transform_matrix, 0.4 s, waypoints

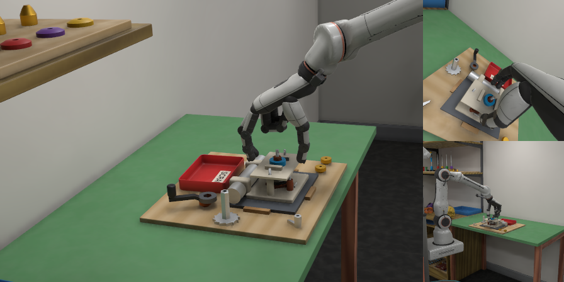R 587 2 109, 0 0 -100, 98 18 0, 94, tips 22 8 176, 34 124 178, 9 124 178, -14 57 94, -30 56 84. Base. Camera -66 1254 659, 52 -78 -34, -84 -53 -6
matrix: -0.183 0.983 -0.004 0.587 0.983 0.183 0.003 0.002 0.003 -0.003 -1.000 0.109; gripper: 0.094; thumb: 0.022 0.008 0.176; index: 0.034 0.124 0.178; middle: 0.009 0.124 0.178; ring: -0.014 0.057 0.094; little: -0.030 0.056 0.084
base: 0.000 0.000 0.000

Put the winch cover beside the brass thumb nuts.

matrix: -0.182 0.983 -0.003 0.587 0.983 0.182 0.004 0.002 0.004 -0.002 -1.000 0.087; thumb: 0.022 0.009 0.176; ring: -0.014 0.056 0.093
